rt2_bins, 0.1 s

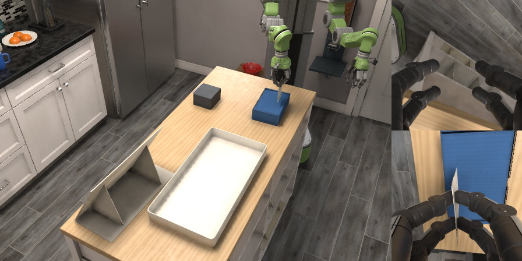R 634 -222 1071, 4 10 -99, -45 -89 -11, 0, tips 18 -7 146, 18 4 146, -18 5 146, -18 -6 147. L 549 196 1003, 14 -10 -99, 99 10 13, 40, tips 19 28 146, 18 -28 146, -18 -28 146, -18 28 147. Base. Camera 2272 -669 2133, -77 1 -64, 2 100 -1

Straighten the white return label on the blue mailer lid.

0 129 133 128 128 129 130 255 128 128 128 128 128 128 128 128 128 128 128 128 128 128 128 128 128 128 173 128 128 128 128 128 128 128 128 128 128 128 128 129 129 126
